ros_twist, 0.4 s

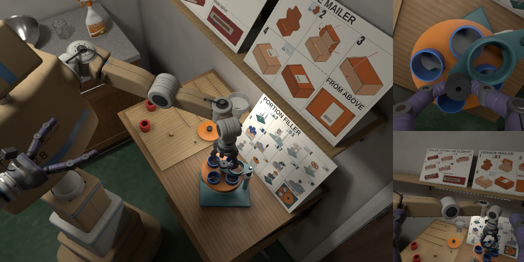R 284 -26 669, 18 98 -7, 98 -18 1, 126, tips 0 -74 146, 0 74 147. L 553 313 228, 0 0 -100, 100 -3 0, 24, tips 0 21 146, 0 -20 146. Base. Camera 734 -254 1289, -27 51 -82, 89 46 0

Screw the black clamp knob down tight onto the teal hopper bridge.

right_twist: {linear: {x: 0.000, y: -0.001, z: 0.000}, angular: {x: 0.00, y: 0.00, z: 0.00}}
right_gripper: {position: 0.126}
right_thumb: {thumb_x: 0.000, thumb_y: 0.000, thumb_z: 0.000}
right_index: {index_x: 0.000, index_y: 0.000, index_z: 0.000}
left_twist: {linear: {x: 0.000, y: -0.002, z: 0.001}, angular: {x: 0.00, y: 0.00, z: 0.02}}
left_gripper: {position: 0.024}
left_thumb: {thumb_x: 0.000, thumb_y: 0.071, thumb_z: 0.031}
left_index: {index_x: 0.000, index_y: -0.099, index_z: 0.050}
cmd_vel: {linear: {x: 0.000, y: 0.000}, angular: {z: 0.000}}
